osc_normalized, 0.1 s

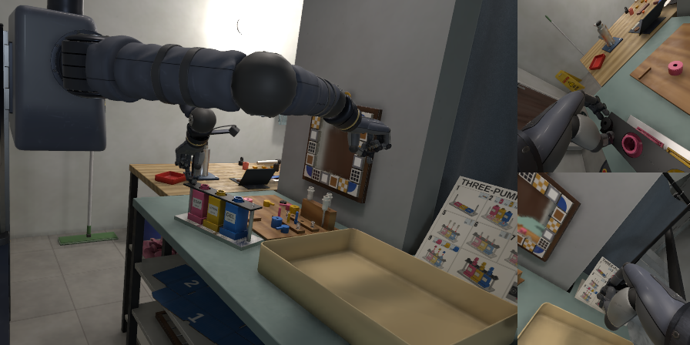R 688 -331 295, 43 1 -90, 90 -1 43, 0, tips 21 44 80, 18 47 124, 6 44 75, -10 40 66, -22 39 60. L 432 120 129, 0 0 -100, -17 -98 0, 30, tips 15 -24 124, 24 -70 125, 6 -69 125, -10 -40 66, -22 -39 59. Base. Camera -91 -1023 456, 54 81 -22, 84 -53 12

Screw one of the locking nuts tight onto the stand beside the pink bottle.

[0.000, 0.000, 0.000, 0.000, 0.000, 0.000, 1.00, 0.000, 0.000, 0.000, 0.000, 0.000, 0.000, 0.000, 0.000, 0.000, 0.000, 0.000, 0.000, 0.000, 0.000, 0.000, 0.000, -0.004, 0.000, 0.001, 0.001, -0.029, 0.56, 0.000, 0.000, 0.000, 0.000, 0.000, 0.000, 0.000, 0.000, 0.000, 0.000, 0.000, 0.000, 0.000, 0.000, 0.000, 0.000, 0.000, 0.000]
